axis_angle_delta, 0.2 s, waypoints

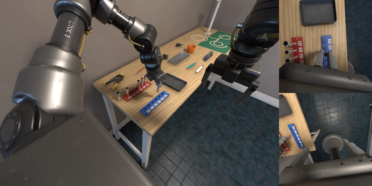R 521 68 267, 0 0 -100, 0 -100 0, 110. L 556 341 114, 32 -10 -94, -29 -96 0, 14. Camera 109 56 572, 50 49 -71, 70 -72 0

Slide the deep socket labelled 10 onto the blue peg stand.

right position: 0.0 0.0 0.0
left position: 1.2 -1.1 -1.3; rotation: -0.08 -0.07 0.99 4.5; gripper: 0.0
